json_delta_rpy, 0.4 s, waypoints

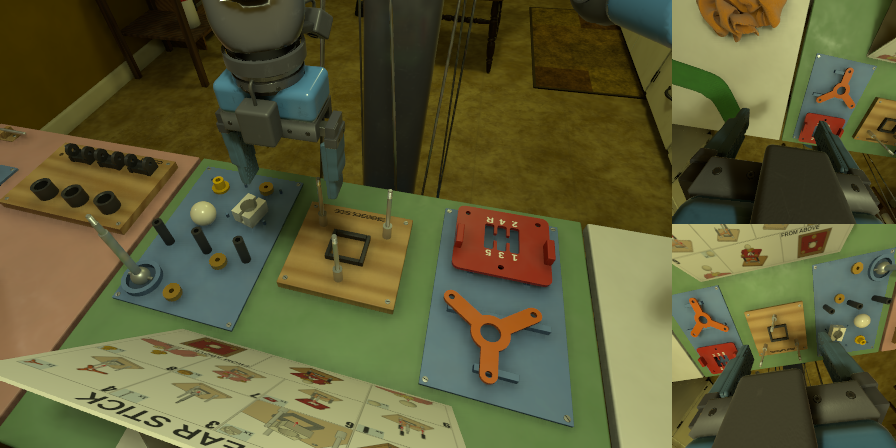R 458 -30 264, 0 0 -100, 0 -100 0, 94. L 456 441 266, 0 0 -100, 0 -100 0, 94. Base. Camera 738 124 558, -59 -22 -77, -28 96 -6

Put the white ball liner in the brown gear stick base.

{"right": {"position": {"x": 2.1, "y": 3.0, "z": 0.0}, "rotation": {"roll": -0.1, "pitch": 0.1, "yaw": 0.0}}, "left": {"position": {"x": 2.6, "y": 3.3, "z": -1.6}, "rotation": {"roll": -0.1, "pitch": 0.1, "yaw": 0.0}}}
